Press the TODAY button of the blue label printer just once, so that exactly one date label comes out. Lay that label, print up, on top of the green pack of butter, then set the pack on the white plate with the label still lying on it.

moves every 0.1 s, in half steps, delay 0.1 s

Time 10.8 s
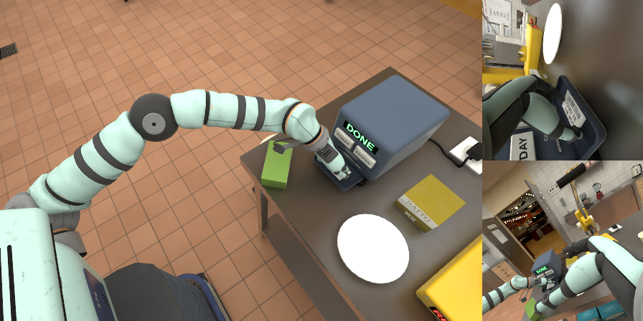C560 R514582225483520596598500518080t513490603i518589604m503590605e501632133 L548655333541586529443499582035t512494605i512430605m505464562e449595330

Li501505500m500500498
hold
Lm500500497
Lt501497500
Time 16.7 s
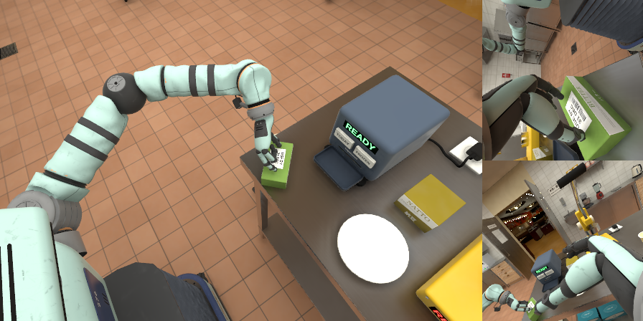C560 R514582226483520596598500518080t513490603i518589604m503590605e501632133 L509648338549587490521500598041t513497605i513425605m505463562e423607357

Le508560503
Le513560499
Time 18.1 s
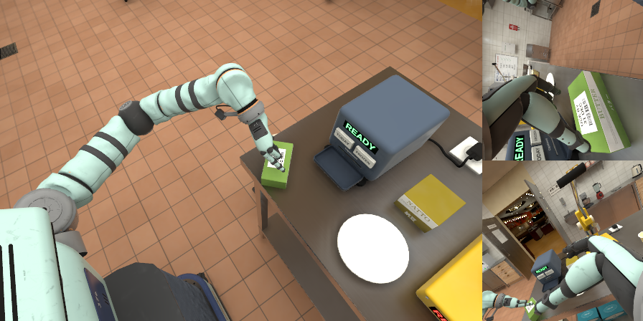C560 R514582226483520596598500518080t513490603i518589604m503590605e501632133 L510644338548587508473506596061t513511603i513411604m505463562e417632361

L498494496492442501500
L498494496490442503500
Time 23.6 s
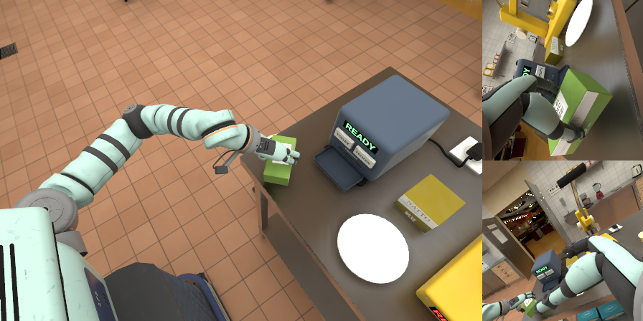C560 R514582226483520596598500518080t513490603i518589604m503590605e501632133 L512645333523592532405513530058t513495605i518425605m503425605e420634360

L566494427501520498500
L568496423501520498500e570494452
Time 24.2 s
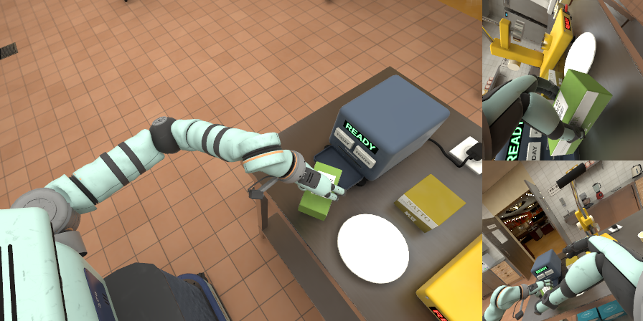C560 R514582225483520596598500518080t513490603i518589604m503590605e501632133 L534644309529592527414513549058t514495605i518425605m503425605e443631344

L568496423500520497500
L568498423500520497500t499484499
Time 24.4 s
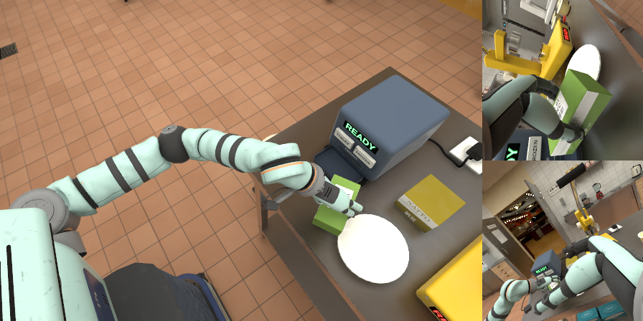C560 R514582225483520596598500518080t513490603i518589604m503590605e501632133 L542644301530592524418513555058t514495605i518425605m503425605e450631336

L563498427500518497500
L554496436501516498500
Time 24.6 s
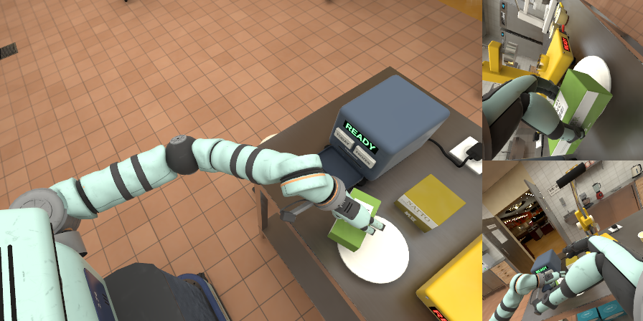C560 R514582225483520596598500518080t513490603i518589604m503590605e501631133 L550644292532592522422513561058t514495605i518425605m503425605e456629327

L538496454501512498500e525470434
L521496471500508497500e515478459
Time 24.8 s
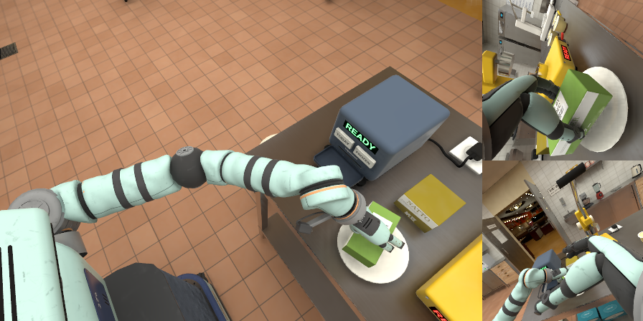C560 R514582225483520596598500518080t513490603i518589604m503590605e501631133 L557644285533592520426512566058t513495605i518425605m503425605e460626318

L508494489
hold
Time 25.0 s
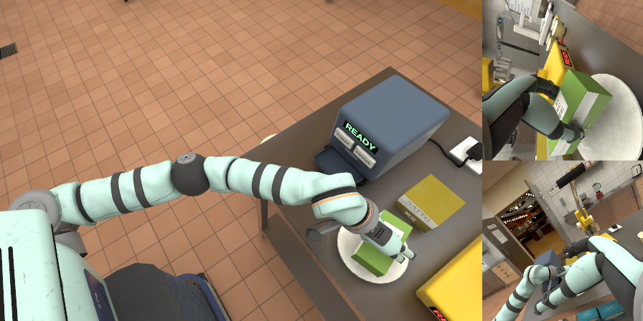C560 R514582225483520596598500518080t513490603i518589604m503590605e501631133 L560644281534592519428513568058t513495605i518425605m503425605e462623313

hold
hold
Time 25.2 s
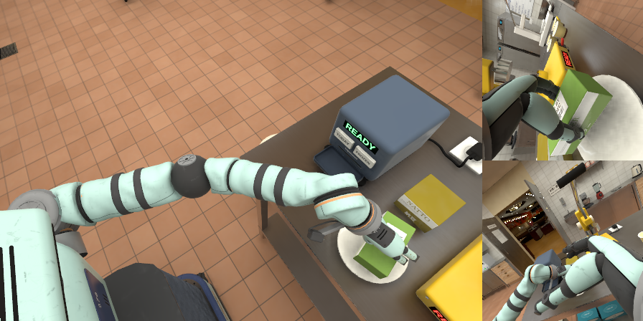C560 R514582225483520596598500518080t513490603i518589604m503590605e501631133 L561644281535592519428513569058t513495605i518425605m503425605e462623312

hold
hold
hold
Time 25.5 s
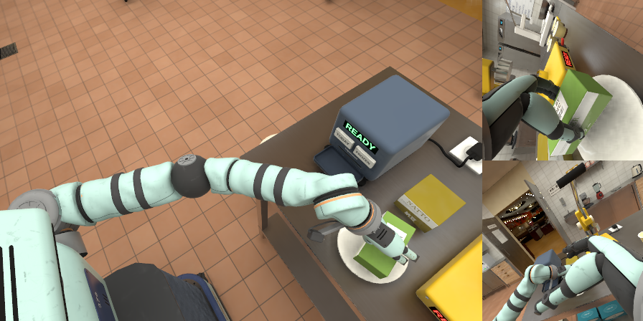C560 R514582225483520596598500518080t513490603i518589604m503590605e501631133 L561644281535592519428513568058t513495605i518425605m503425605e462623313

L494494501
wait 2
L490506503
L485516507
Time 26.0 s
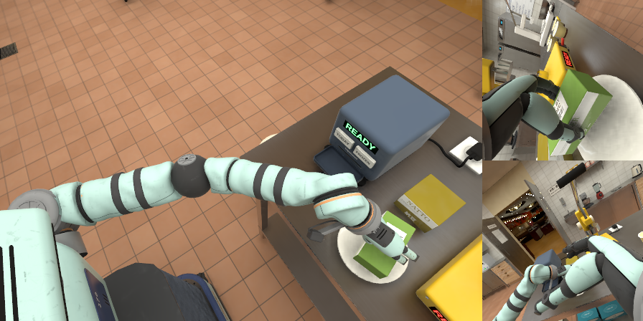C560 R514582225483520596598500518080t513490603i518589604m503590605e501631133 L560644281535592519428513568058t513495605i518425605m503425605e462623313

L487516508
L491514506
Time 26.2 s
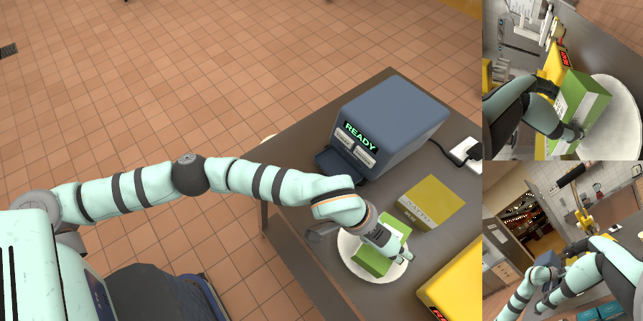C560 R514582225483520596598500518080t513490603i518589604m503590605e501631133 L559646282535592519428513568058t513495605i518425605m503425605e461625315

L492510501
L493510500t500488500i499506501m501505500
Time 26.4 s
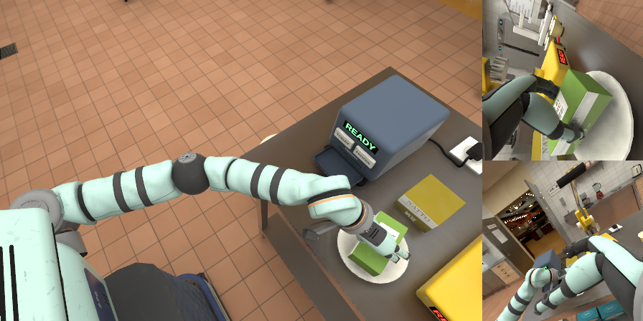C560 R514582226483520596598500518080t513490603i518589604m503590605e501631133 L559648283535592519428513568058t513495605i518425605m503425605e461627316

Lt500496500i500502500m500502500
Lt500501500i500499500m500499500
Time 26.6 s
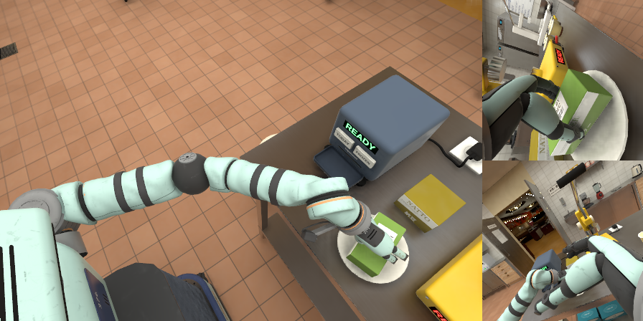C560 R514582225483520596598500518080t513490603i518589604m503590605e501631133 L559650283535592519428513568058t513495605i518425605m504424605e461628316

L497498500t500501500i500499500m500499500
Lt500501500i500498500m500498500
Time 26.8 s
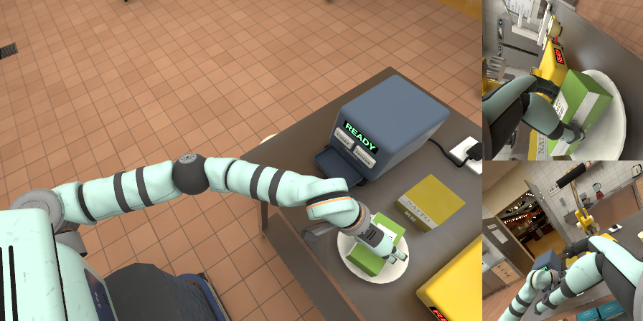C560 R514582225483520596598500518080t513490603i518589604m503590605e501631133 L558650283535592519428513568060t513496605i518424605m503424605e461628316

Lt500501500i500498500m500498500
Lt500506500i500495500m500495500
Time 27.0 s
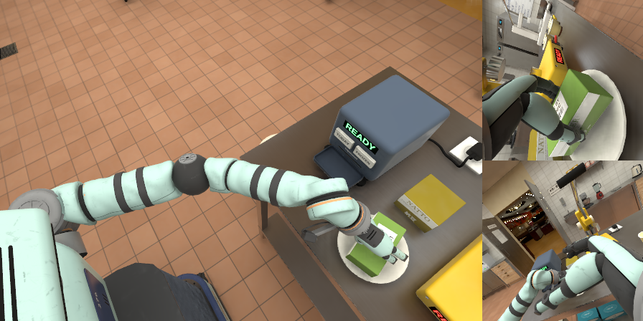C560 R514582225483520596598500518080t513490603i518589604m503590605e501631133 L559650283535592519428513568064t512498605i518422605m503422605e461628316

Lt500511499i500491499m500492500
Lt500508499m500494500
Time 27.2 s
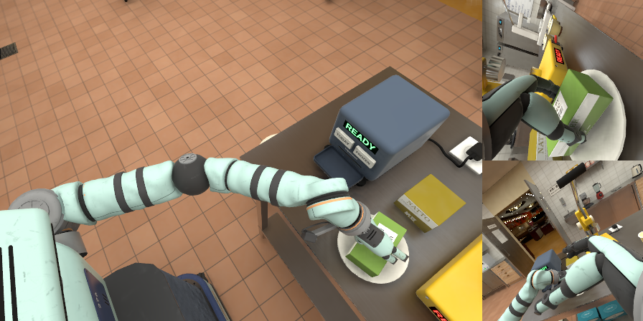C560 R514582225483520596598500518080t513490603i518589604m503590605e501631133 L559650283535592519428513568070t512501605i518418605m503419605e461628316

L494496501t500504500i500497500
hold
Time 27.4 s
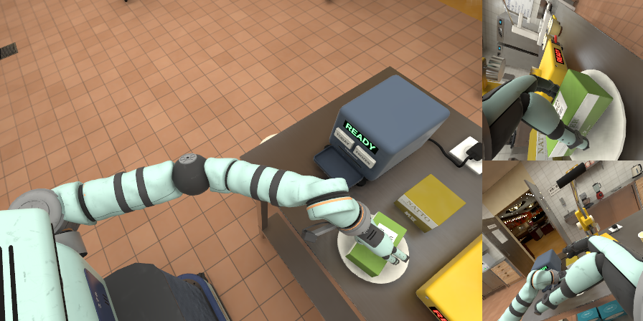C560 R514582225483520596598500518080t513490603i518589604m503590605e501631133 L559650282535592519428513568081t512507604i518413605m503415605e461628316

Li500502501
hold
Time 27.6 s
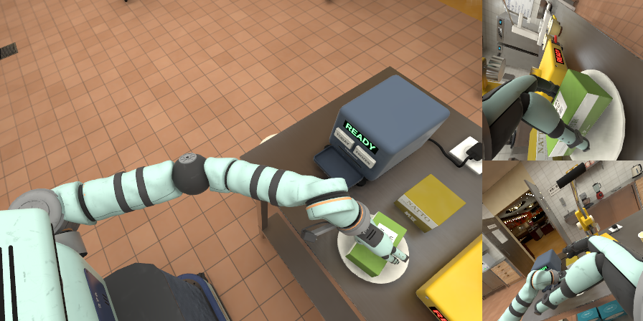C560 R514582225483520596598500518080t513490603i518589604m503590605e501631133 L558650283535592519428513568081t512508604i518413605m503415605e461628316

hold
hold
L493472500t500503499i500497499m500496500
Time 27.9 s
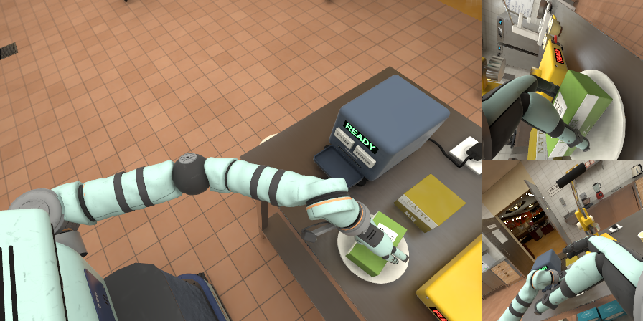C560 R514582225483520596598500518080t513490603i518589604m503590605e501631133 L558650283535592519428513568081t512507604i518414605m503415605e461628316

L490448500i500496499
L486438502i500497499
